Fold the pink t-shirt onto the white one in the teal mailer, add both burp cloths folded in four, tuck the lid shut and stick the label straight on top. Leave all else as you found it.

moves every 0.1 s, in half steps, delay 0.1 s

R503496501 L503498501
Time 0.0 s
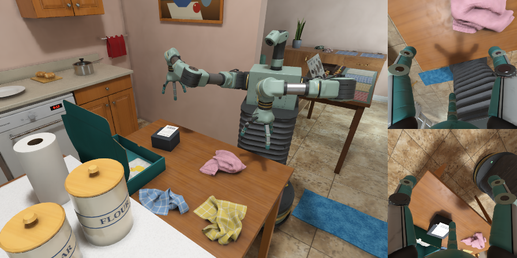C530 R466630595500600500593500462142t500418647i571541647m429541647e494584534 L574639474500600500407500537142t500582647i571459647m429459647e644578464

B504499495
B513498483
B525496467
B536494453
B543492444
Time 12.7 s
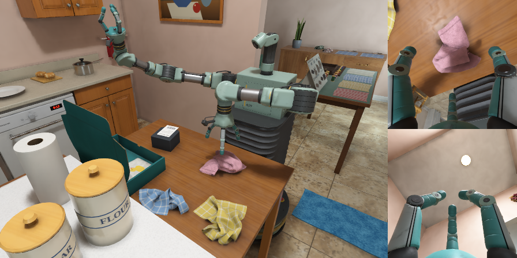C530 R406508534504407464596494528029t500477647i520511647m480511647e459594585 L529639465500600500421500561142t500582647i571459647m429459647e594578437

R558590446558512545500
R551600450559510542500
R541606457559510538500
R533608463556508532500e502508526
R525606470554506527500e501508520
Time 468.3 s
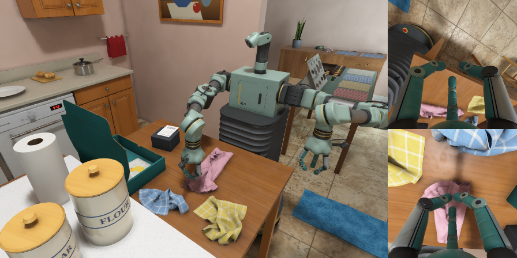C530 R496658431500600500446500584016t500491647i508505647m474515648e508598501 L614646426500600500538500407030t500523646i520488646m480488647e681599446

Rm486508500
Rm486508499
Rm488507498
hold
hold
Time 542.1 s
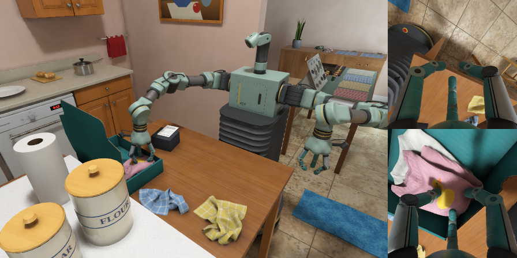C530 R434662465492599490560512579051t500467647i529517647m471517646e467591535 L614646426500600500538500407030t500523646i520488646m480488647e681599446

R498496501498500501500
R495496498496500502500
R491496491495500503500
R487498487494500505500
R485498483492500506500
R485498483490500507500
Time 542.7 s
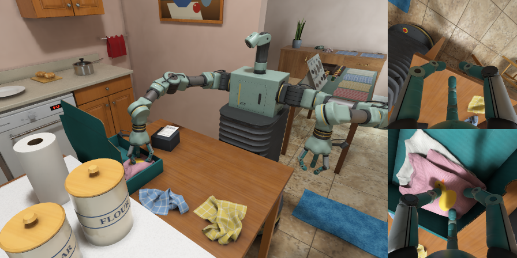C530 R432662463490599488560515578050t500467647i529517647m472517646e467592535 L614646426500600500538500407030t500523646i520488646m480488647e681599446

R485496483490500507500
R485496483490500507500
R486498485492500506500
R489498487
hold
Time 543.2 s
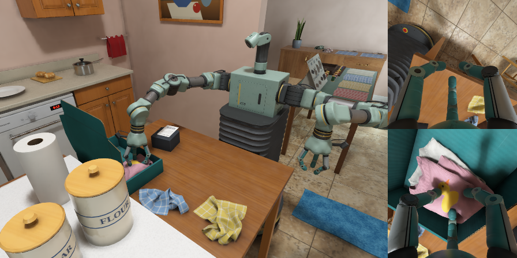C530 R429661459486597482559523577050t500467647i529517647m472517646e468593533 L614646426500600500538500407030t500523646i520488646m480488647e681599446

R497498499498500501500
Rm500499501
hold
hold
Rm500499500
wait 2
R503498505
hold
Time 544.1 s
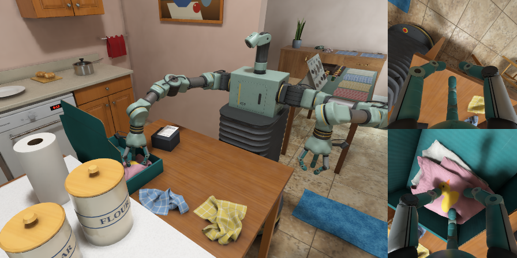C530 R428661458485597481559524577050t500467647i529517647m472516647e468594532 L614646426500600500538500407030t500523646i520488646m480488647e681599446

hold
Rm499500499
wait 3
R503480505t500505500i496497500m504498500 L484496495500502500500t500503500i503499500m497499500
R504458507500498500500 L465496488500506500500
R505432511503492501500t500505500i496497500 L436496479500512500500i502499500m498499500
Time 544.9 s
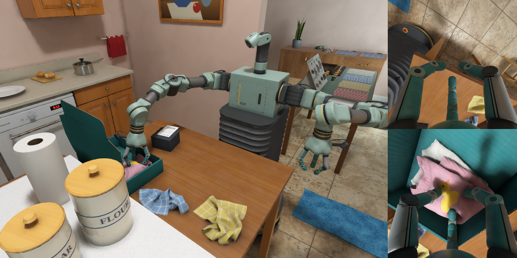C530 R428661458485597481559524577049t500468647i528516647m471516646e468594533 L613646426500600500538500407031t500524646i520488646m480488647e680599446

R510416515506488499500t500503500i496498500m504498500 L411498471500516500500
R521412519508480498500t500505499i493496498m506497499 L394500468500520500500
R533416521510474497500t500516494i481489491m518489492 L387502467500520500500
R548428525513468498500t500499500i500500501m501500500 L385506468500522500500
R557440525513466498500i505503502m496502502 L385508468498522501500
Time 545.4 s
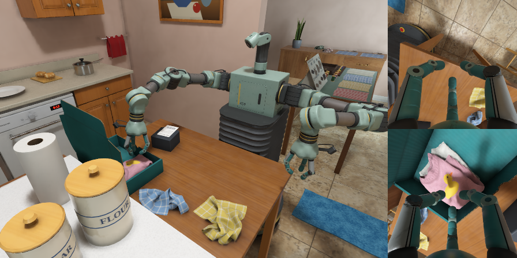C530 R431646460487598483551521583026t500479645i517510644m481511644e469584535 L596647420500600501528500404035t500526646i522487646m478487647e664596437

R565458523513464498500t500491503 L391510470498520501500
R568474520511464499500t500497501 L397510473498520501500
R569486517511462499500 L407510475498518501500
R570494514508460498500 L413510479498516501500
R572498511508460498500 L418510479498514501500
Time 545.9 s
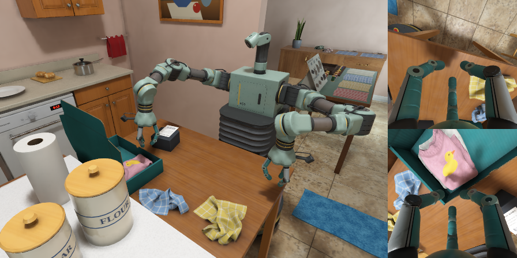C530 R444638464491599489529513595035t500474647i522513646m478513646e470575539 L574649413500600500513500401035t500526646i522487646m478487647e642595430

R578500508508460498500 L420510479498514501500
R583502505508460498500 L422512479498514501500
R589504503508460498500e517486485 L425514479498514501500
R590504502508460498500 L430516481498514501500
R591504499506458499500 L435516481498514501500
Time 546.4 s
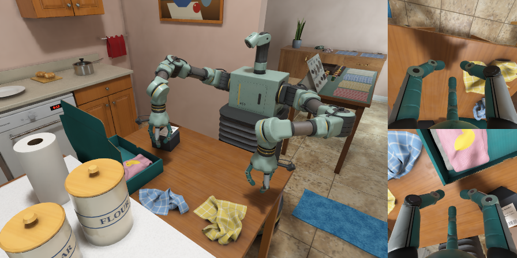C530 R460638465495600493501507600036t500474647i522513646m478513646e471571540 L558652409500600500503500400035t500526646i522487646m478487647e625596429

R589506500508458498500 L443516484498514501500
R587506499506458499500 L450516485500514500500
R585510500505460497500 L460518487500512500500
R585512500505460497500 L467520488
R582518499505460497500 L472524489498506501500
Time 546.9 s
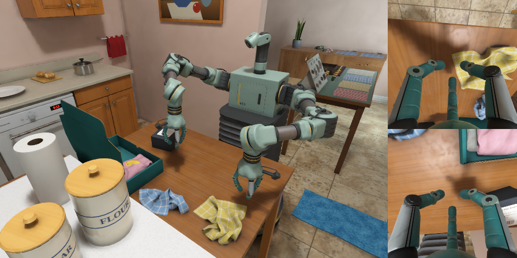C530 R478640464497600497472502596036t500474647i522513646m478513646e474569537 L546656405500600500493500400035t500526646i522487646m478487647e612597430

R582524499504460498500 L475526490
R581530497504458498500 L480528492498504501500
R578532499504460498500 L483530493
R568530497502464499500 L489526496500504500500
R553524498501472497500 L495520498
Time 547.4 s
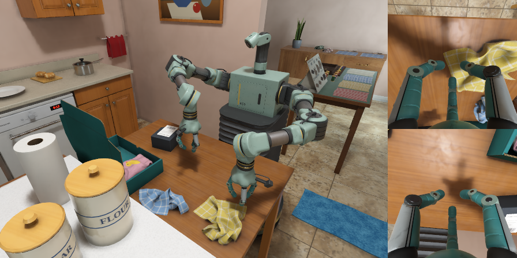C530 R494646464499600499445500584036t500474647i522513646m478513646e478570531 L540662402500600500490500401035t500526646i522487646m478487647e605601431

R533514499 L498512501
hold
R506500504500498500500
hold
hold
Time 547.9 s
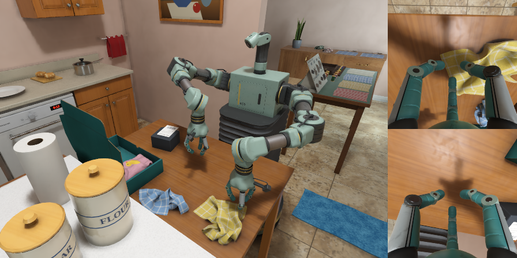C530 R501649463500600500435500576036t500474647i522513646m478513646e480572528 L540665402500600500489500401035t500526646i522487646m478487647e604603432

hold
hold
hold
R498498501
hold
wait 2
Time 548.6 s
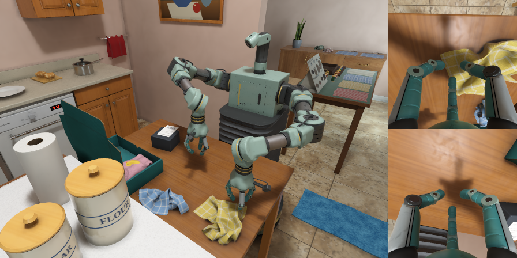C530 R501649463500600500435500576036t500474647i522513646m478513646e480572528 L540665402500600500489500401035t500526646i522487646m478487647e604603432

L501500502
R502496504 L501506502
L499514503
L499520503
L498524501
L500524500
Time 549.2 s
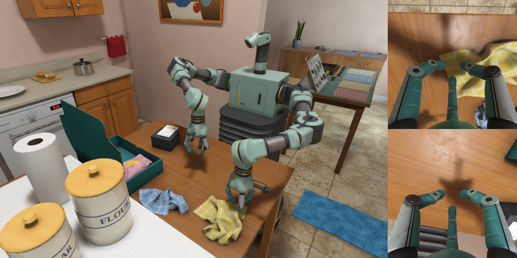C530 R501649463500600500435500576036t500474647i522513646m478513646e480572528 L539668402500600500489500401035t500526646i522487646m478487647e604604432

L500520500
L501514502
L501508502
hold
hold
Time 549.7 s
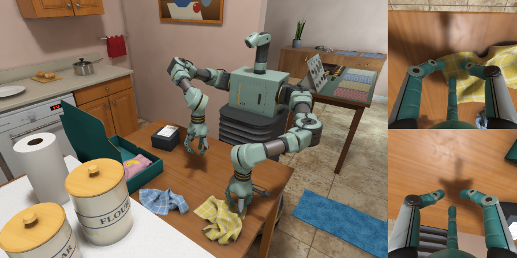C530 R501649463500600500435500576036t500474647i522513646m478513646e480571528 L539672401500600500489500401035t500526646i522487646m478487647e603607432

hold
Lt500497500i497502500m504502500
Lt500496500i496502500
Lt500496500i496502500m504502500
Lt500496500i496502500m505503500
Lt500496500i496502500
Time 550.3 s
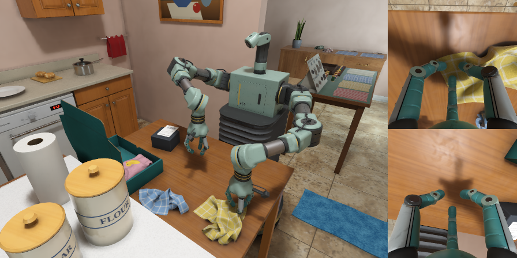C530 R501649463500600500435500576036t500474647i522513646m478513646e480571528 L539672401500600500489500401027t500522646i519489646m481489647e603607432

Lt500496500i496502500m505503500
Lt500496500i496502500m505503500
Lt500496500i496502500m505503500
Lt500496500i496503500m505503500
Lt500496501i496503500m505503500
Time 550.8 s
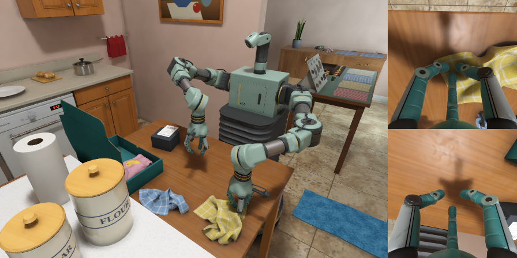C530 R501649463500600500435500576036t500474647i522513646m478513646e480572528 L539672401500600500489500401013t500516646i513492647m488493647e603607432

Lt500496501i496503500m505503500
Lt500495500i495502500m505503500
Lt500494500i495502500m505503500
Lt500494500i495503500
Lt500494500m503501499
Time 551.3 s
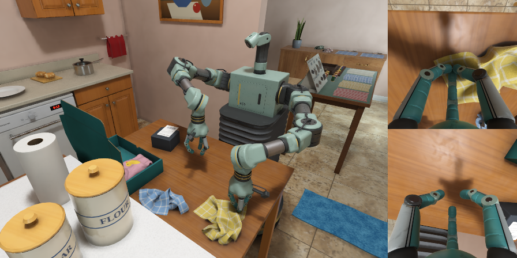C530 R501649463500600500435500576036t500474647i522513646m478513646e480572528 L539672401500600500489500401001t500509647i508496647m494497648e603607432

Lt500495497i493504496m507504495
Lt500495497i493504496m506504496
hold
Lt500494497i493504496m507504496
hold
L500498504
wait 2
L501498502
Lm506504496
Lt500495497
L502498504
Lt500495498i494504497
Lt500495498
Lt500490495i488507492m515509492
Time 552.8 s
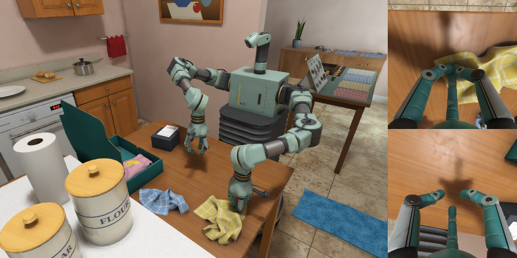C530 R501649463500600500435500576036t500474647i522513646m478513646e480571528 L539672401500600500489500401000t500508647i507497648m494497647e603607432

Lt500479487i475515480m528516479
Lt500470478i464520465m537522464
Lt500469477i463520464m538522462
Lt500470478
hold
Lt500474482i468518470m533520468
L501492502t500491492i485508487m515509486
L501488502t500512499i508494498m491495497
L499484503t500518500i517489500m482489499
L500486504t500518501m482489501
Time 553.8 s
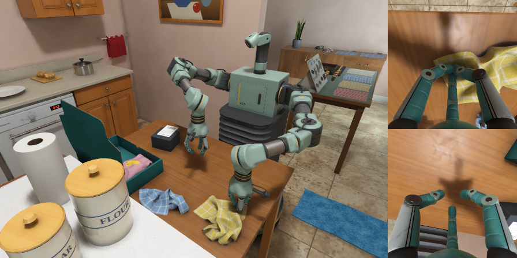C530 R501649463500600500435500576036t500474647i522513646m478513646e480572528 L539672401500600500489500401000t500509645i507498645m495497646e603607432

Lt500511501m487492502
hold
Li501499500m499499500
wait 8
L502502504
L502506504
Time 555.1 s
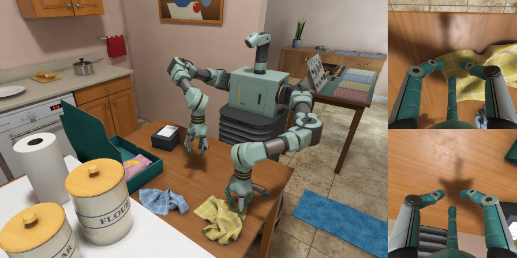C530 R501649463500600500435500576036t500474647i522513646m478513646e480571528 L539670401500600500489500401036t500526646i522487646m478487646e603606432

L501512502
L501512502
hold
hold
hold
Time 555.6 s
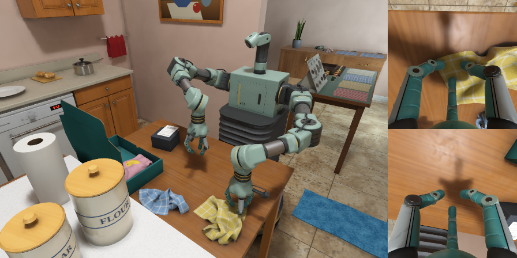C530 R501649463500600500435500576036t500474647i522513646m478513646e480572528 L539673401500600500489500401036t500526646i522487646m478487646e603607432

hold
Lm500501500
L500500504
hold
Lm500500501
Li501499501
Lm499500501
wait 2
Lt500496500i496502500m504503500
hold
Lt500496500i495502500m505503500
Lt500496500i495502500m505502500
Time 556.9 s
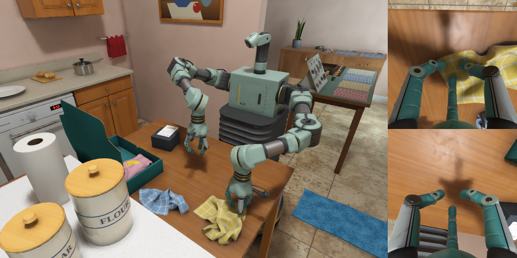C530 R501649463500600500435500576036t500474647i522513646m478513646e480572528 L539672401500600500489500401030t500524646i520489647m480489647e603607432

Lt500496500i496502500m504502500
Lt500496500i496502500m504502500
Lt500496500i496502500m504502500
Lt500496500i496502500m504502500
Lt500496500i496502500m504502500
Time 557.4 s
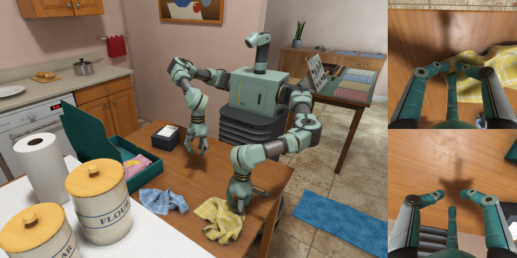C530 R501649463500600500435500576036t500474647i522513646m478513646e480572528 L539673401500600500489500401017t500518646i514492646m486492646e603607432

Lt500496500i496502500m504502500
Lt500495500i496503500m504503500
Lt500495500i496503500m504503500
Lt500495500i496503500m504503500
Lt500495500i495503500m505503500
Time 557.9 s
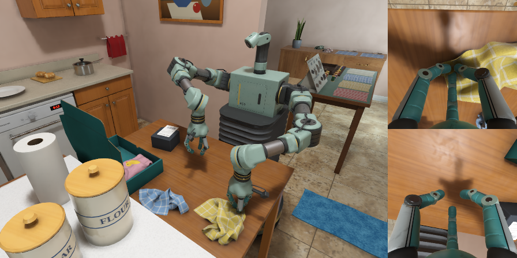C530 R501649463500600500435500576036t500474647i522513646m478513646e480572528 L539672401500600500489500401006t500512647i509494647m491495647e603607432

Lt500494499i495503499m502501499
Lt500497498i497502498m503502498
Lt500485492i483511488m518511488
Lt500475484i471518476m531518475
Lt500468477i464522464m538522464
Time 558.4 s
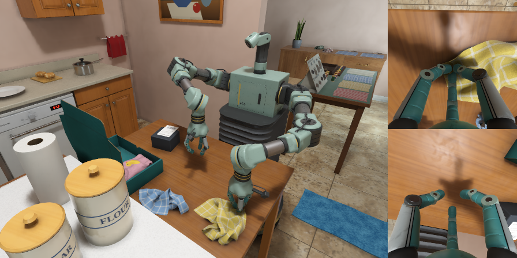C530 R501649463500600500435500576036t500474647i522513646m478513646e480572528 L539672401500600500489500401003t500510647i508495647m492495647e603607432

Lt500469478i464521465m537521465
hold
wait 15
L505492511500502500500
L512484519500506500500
L524482539500510500500
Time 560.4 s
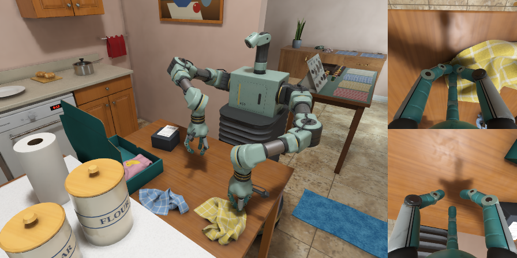C530 R501649463500600500435500576036t500474647i522513646m478513646e480572528 L539672402500600500488500401001t500509647i507496646m493497647e603607432

L536486558500512500500i465520466
L546492573500512500500
L548494579500512500500
L549496580500512500500
L549496580500510500500
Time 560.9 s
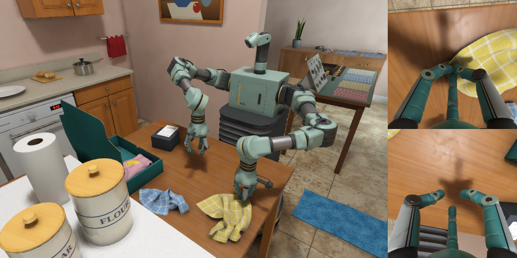C530 R501649463500600500435500576036t500474647i522513646m478513646e480571528 L547670414500600499480499402001t500509647i507496646m493497647e615606429

L549498580502510499500
L547498581502510499500
L546498582502512499500
L546498582502512499500
R499498503 L546498582502510499500
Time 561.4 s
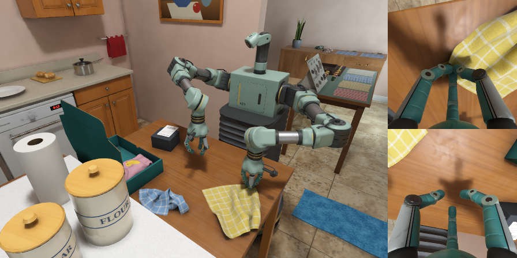C530 R501649463500600500435500576036t500474647i522513646m478513646e480572528 L557670430500600499473499404001t500509647i507496646m492497647e626606429

L544498583502510499500
L544498583500510500500
L541498582500512500500
L541498582500512500500
L540498580502512499500
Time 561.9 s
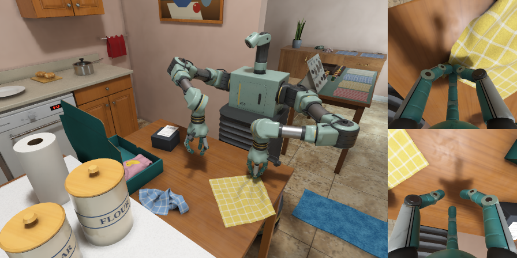C530 R501649463500600500435500576036t500474647i522513646m478513646e480572528 L566670446500600499465499406000t500509647i506496646m492497647e633607429

L536496572502510499500
L528496555
L516496537500504500500
L507498519
hold
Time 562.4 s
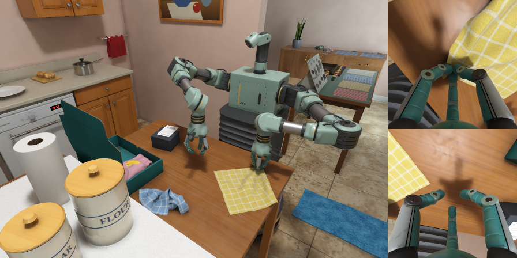C530 R501649463500600500435500576036t500474647i522513646m478513646e480572528 L572670458500600499460499408000t500509647i506496646m492497647e636608429

hold
hold
R507500501500506500500t500498500i502501500m498501500
R517502498500514500500
R529506495500524500500
R538508490500532500500
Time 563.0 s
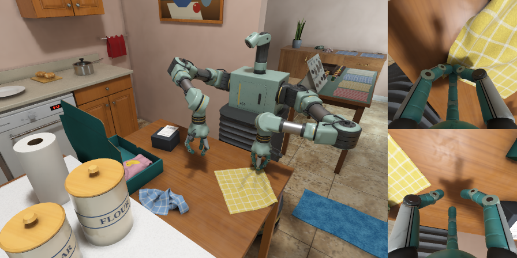C530 R503649462500600500439500579039t500472647i524514646m476514646e480572527 L572670458500600500460500408000t500509647i506496646m492497647e636608429

R542512490500538500500
R543514487500540500500
R544516489500542500500
R543518487499542498500
R545520487497542499500
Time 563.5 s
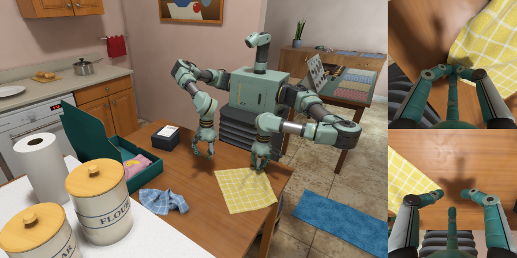C530 R511652460500600501462499593040t500472647i524514646m476514646e484573523 L572670458500600500460500408000t500509647i506496646m492497647e636608429

R545522487498540501500
R546528486500540500500
R546532486500540500500
R548538485500540500500
R546540486498540501500
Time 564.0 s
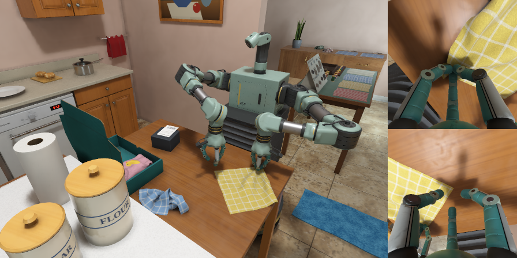C530 R520658456500600500490500600040t500472647i524514646m476514646e489577517 L572670458500600500460500408000t500509647i506496646m492497647e636608429

R541536488500534500500
R532530493499528498500
R518516496
R509508500
hold
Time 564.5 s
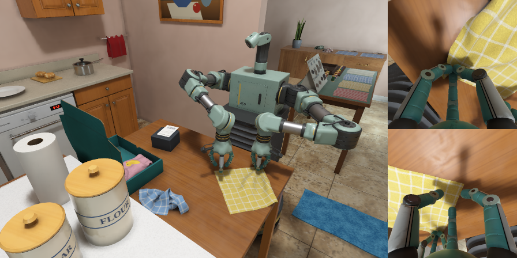C530 R527665453500600500511500599040t500472647i524514646m476514646e494582511 L572670458500600500460500408000t500509647i506496646m492497647e635608429

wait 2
R499502503 L499498503
R501508502 L496498502
R500516500 L492498502
R500524500 L489496501
R500528500 L489496501
